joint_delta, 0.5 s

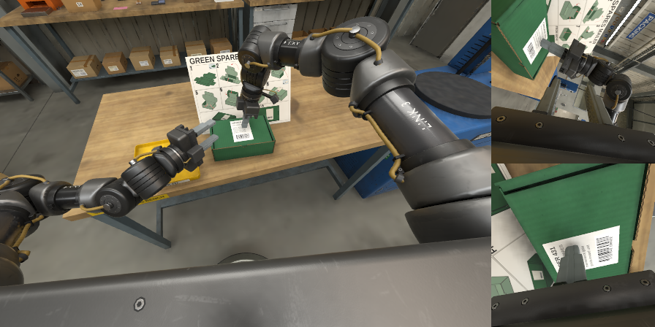R joints 99 0 -115 54 -66 28 53, 642 -49 90, -1 18 -98, -100 -9 0, 0. L joints 56 42 -90 141 32 -52 -42, 487 58 213, 76 -64 -12, 17 2 99, 40. Torso joints 718. Base. Head -5 55. Camera 119 -6 563, 57 -5 -82, -9 -100 0

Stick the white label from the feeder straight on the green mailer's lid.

R564557496578489525512528 L499498502503502496496500 T499 B500500500 E500500
